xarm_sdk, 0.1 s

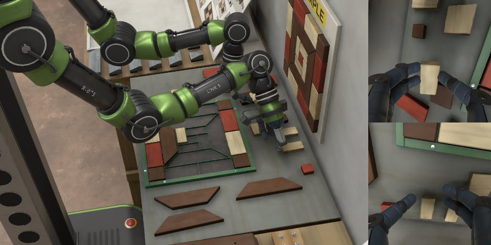R 631 -95 52, 11 0 -99, -23 97 -2, 40, tips 0 -29 145, 12 28 146, -12 28 146. L 624 97 58, 48 -15 -87, -88 -12 -47, 24, tips 0 20 145, 12 -21 146, -12 -20 146. Base. Camera 323 -1066 1107, 5 72 -69, 99 -14 -8
right.set_servo_cartesian([630.8, -94.5, 51.8, -178.8, 6.2, -166.6])
right.set_gripper_position(272)
right.move_thumb(0.0, -29.3, 145.3)
right.move_index(11.5, 27.9, 146.4)
right.move_middle(-11.5, 28.2, 146.5)
left.set_servo_cartesian([623.6, 96.6, 57.9, -151.7, -10.7, -87.8])
left.set_gripper_position(161)
left.move_thumb(0.0, 20.5, 144.7)
left.move_index(11.5, -20.9, 146.1)
left.move_middle(-11.5, -20.2, 146.3)
base.move(0.0, 0.0, 0.0)

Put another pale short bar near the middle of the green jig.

right.set_servo_cartesian([665.1, -93.4, 48.0, -179.5, 7.2, -175.5])
right.move_thumb(0.0, -29.0, 145.3)
right.move_index(11.5, 27.7, 146.4)
right.move_middle(-11.5, 28.1, 146.5)
left.set_servo_cartesian([585.1, 79.9, 60.8, -161.6, -17.8, -65.6])
left.set_gripper_position(63)
left.move_thumb(0.0, 11.7, 141.8)
left.move_index(11.5, -13.4, 144.0)
left.move_middle(-11.5, -11.5, 143.5)
base.move(0.0, 0.2, 0.0)
